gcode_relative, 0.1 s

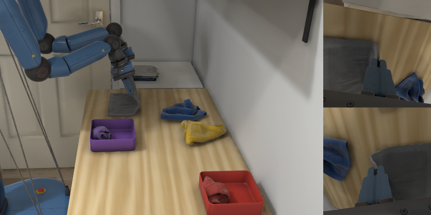R 542 -11 898, 35 -2 -94, -93 4 -35, 4. L 553 202 897, 34 -2 -94, 94 -5 34, 3. Base. Camera 453 -1630 1590, 13 89 -43, 99 -12 3

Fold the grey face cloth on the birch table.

T1 G91 G1 X-9.9 Y0.1 Z-6.2 A0.0 B-2.2 C0.0 S6.2
T2 G91 G1 X-9.7 Y1.0 Z-5.8 A-0.3 B-2.3 C-0.2 S0.9
